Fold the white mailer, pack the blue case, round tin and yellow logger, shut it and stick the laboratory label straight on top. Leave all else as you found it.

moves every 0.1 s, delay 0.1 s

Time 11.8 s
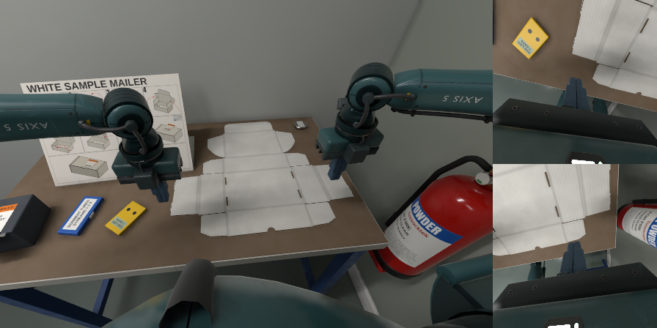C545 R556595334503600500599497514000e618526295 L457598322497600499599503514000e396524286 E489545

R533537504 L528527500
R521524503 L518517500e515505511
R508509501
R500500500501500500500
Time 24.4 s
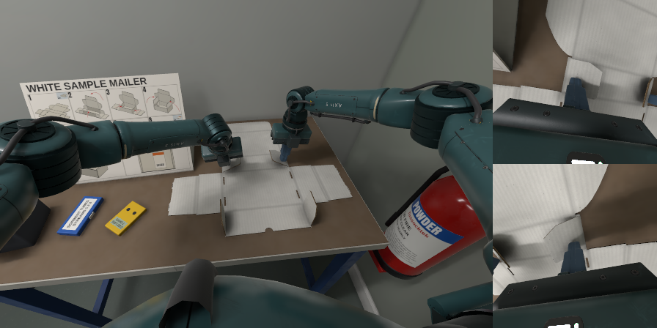C545 R536616380492600499599508511000e584537321 L480614376503592538599492512000e429541301 E489545

R554490490500500495500 L450490476485501503500
R555499484500500496500 L451500468485501502500
R555502480500500496500 L452503464485501503500
R554502479501500496500 L452503464486500503500
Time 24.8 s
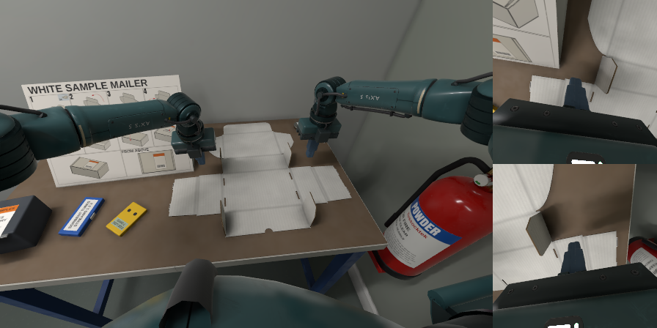C545 R558613375498600500599502511000e599535313 L460612366500598518599498512000e414538297 E489545

R553504478500500496500 L452504464486500503500
R551508478500500497500 L455508464488500502500
R537522479500500498500 L468522468493500501500
R522535481 L483535475497500501500
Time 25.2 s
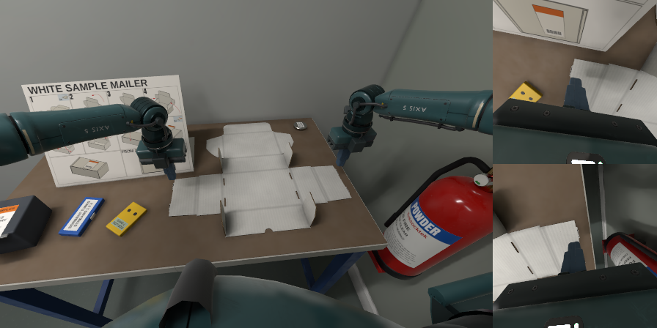C545 R580615366503600501599497512000e612536302 L441614351497600501599503512000e401539290 E489545

R509534488 L494534486
R503522496 L498522495
R500510500 L500510500
hold
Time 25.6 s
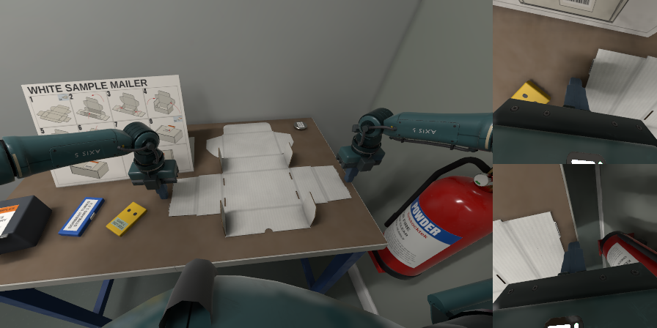C545 R583626362503600501599497512000e613539302 L439625346496600500599504512000e400543290 E489545

hold
R493503499e498498503 L507503500
R488501498e496496504 L513501501e506498504
R487501498 L514501501e507498505
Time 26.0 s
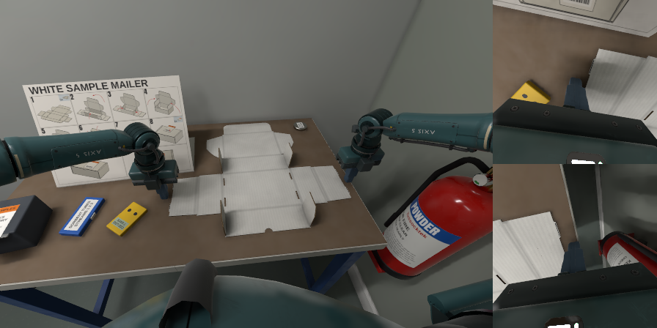C545 R583625362504600501599496511000e613537302 L439624346496600500599504512000e401542290 E489545

R494500499 L508500501500500499500e504497503
R497496500 L503496500
R497490500 L502491500
R496484500 L503485501
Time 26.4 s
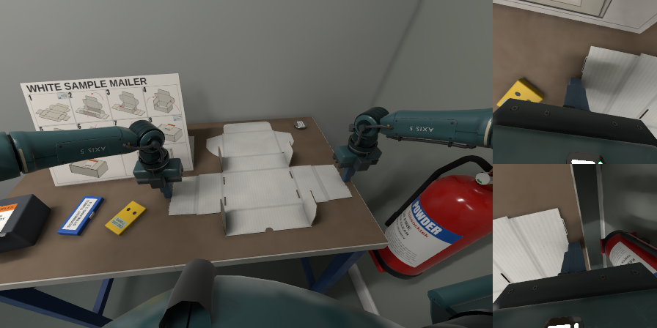C545 R580625361504600500599496512000e612537302 L442623346496600499599504512000e402541291 E489545

R495482500 L505482501
R492482500 L508481501
R490481499 L511481501
R487483499 L514483502
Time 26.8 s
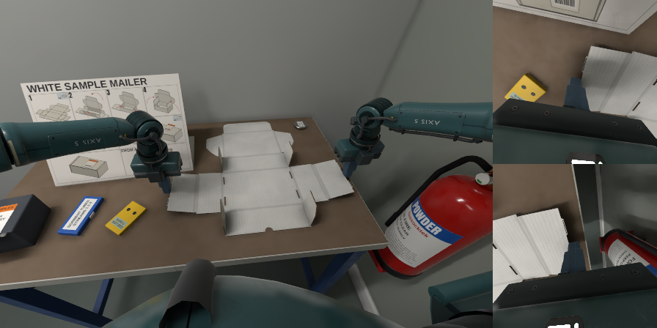C545 R579617361504600501599496511000e613534301 L443616346496600499599504512000e402537291 E489545

R486485498 L515486502
R489492499 L511491501
hold
R497500500
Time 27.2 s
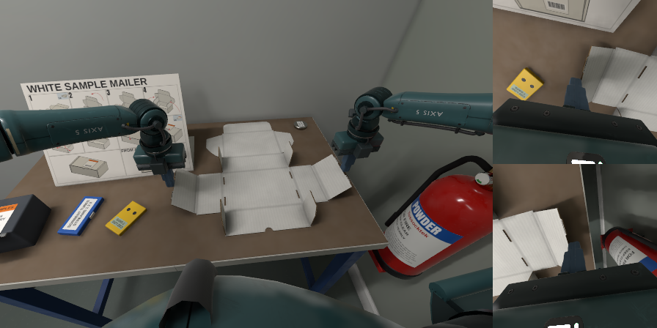C545 R575612360504600501599496511000e613533301 L447611347496600500599504512000e403535292 E489545

hold
R499501500 L501502500
R510508502 L491508499
R520516503 L481516498
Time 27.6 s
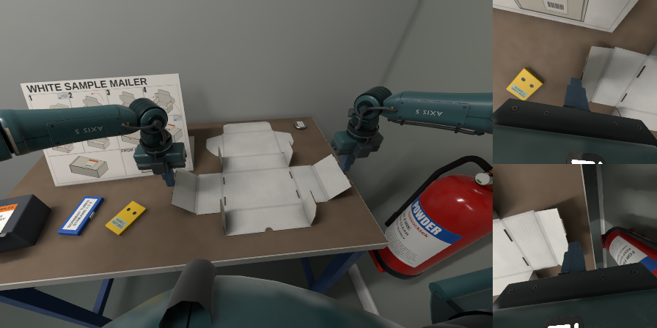C545 R576612360504600501599496512000e613533301 L447611347496600500599504512000e402535291 E489545

R518529503500500502500 L483529498500500498500
R508536501499500503500 L491536499500500497500
R500527500499500503500 L500527500500500497500
R496509500 L504509501
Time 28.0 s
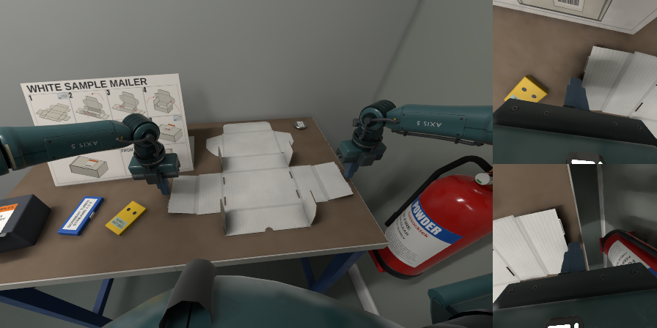C545 R581624361501600499599499512000e613538301 L441623346499600499599501512000e400542289 E489545

R496495500e500495501 L505495501
R497489500 L503489500
R495482500 L505483501
R492479499 L507478501
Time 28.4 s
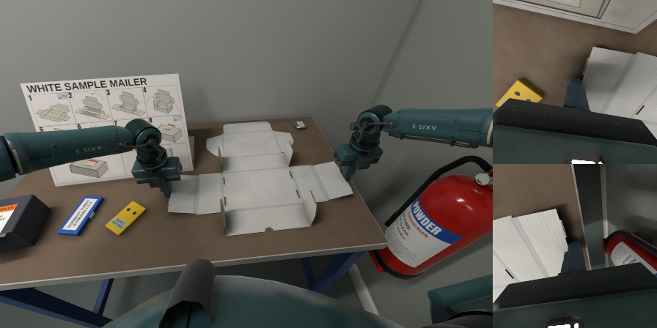C545 R580622361500600500599500512000e613536301 L443621346500600500599500512000e400540290 E489545

R488478498 L512477501
R485478498 L516479501
R479481497 L521481502
R475485497 L525485503
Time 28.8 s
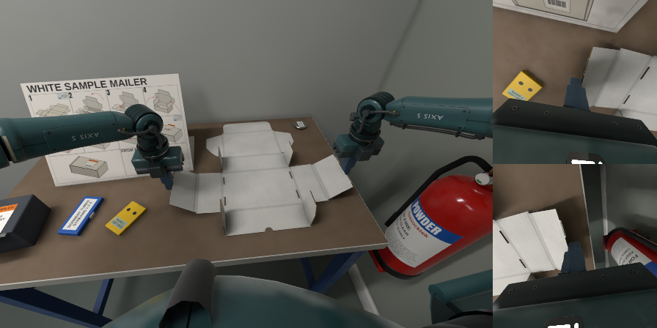C545 R575613360500600500599500511000e613533301 L447612347500600500599500512000e403536291 E489545

R471492497 L530492503
R468498496 L532499503
R470504497 L530505503e522500511
R476510497 L523510502
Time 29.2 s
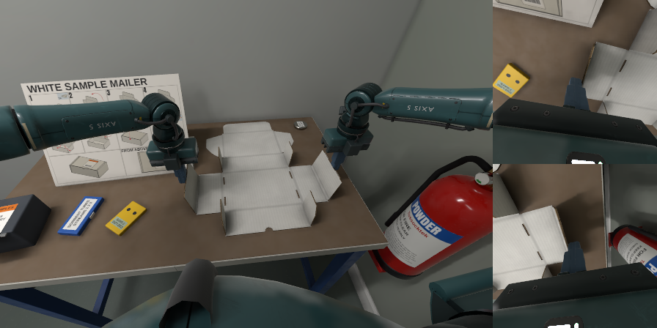C545 R563610359500600500599500512000e609532305 L459609348500600500599500512000e411535296 E489545

R493518499 L507517501
R509526501500500500500 L491526499
R516529502500500499500e501507499 L484529499500500501500
R514527502500500498500 L487527498
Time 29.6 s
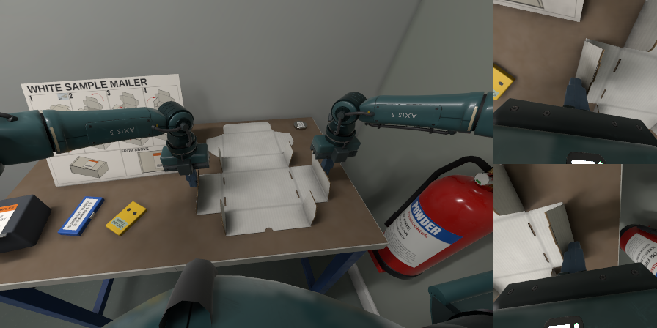C545 R562618359500600500599500512000e608535306 L460617348500600500599500512000e411540296 E489545

R507519501 L493520499500500501500
R501513500 L499513500
R495507500 L505506501
R492503500501500500500 L507503501
